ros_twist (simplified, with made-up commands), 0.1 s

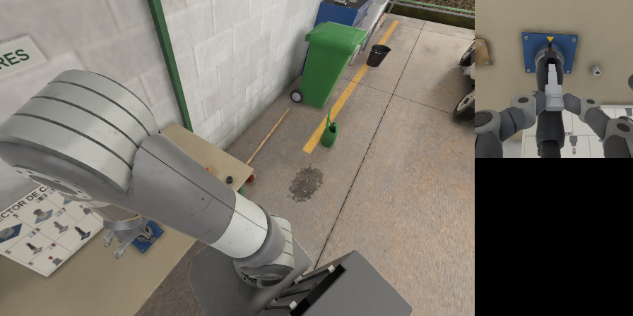R 420 295 178, 30 17 -94, -35 94 6, 15, tips 0 -20 174, 30 95 176, 0 18 176, -30 95 176. Base. Camera 2 115 942, 50 -34 -80, -57 -82 0

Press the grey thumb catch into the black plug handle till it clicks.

twist: {linear: {x: 0.000, y: 0.000, z: 0.000}, angular: {x: 0.00, y: 0.00, z: 0.00}}
gripper: {position: 0.000}
thumb: {thumb_x: 0.000, thumb_y: 0.000, thumb_z: 0.000}
index: {index_x: 0.000, index_y: 0.000, index_z: 0.000}
middle: {middle_x: 0.000, middle_y: 0.000, middle_z: 0.000}
ring: {ring_x: 0.000, ring_y: 0.000, ring_z: 0.000}
cmd_vel: {linear: {x: 0.000, y: 0.000}, angular: {z: 0.00}}
